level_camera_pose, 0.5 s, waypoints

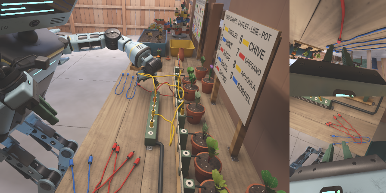R -244 304 410, 41 89 20, 46 -1 -89, 27. L -13 515 1090, -33 71 63, -88 1 -47, 27. Base. Camera 1370, 1 50 86, 100 -2 0
R439576352541589520546499411027 L497629522467571563412501453027 B500500500

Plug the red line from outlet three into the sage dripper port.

L494639528463571561415501447027
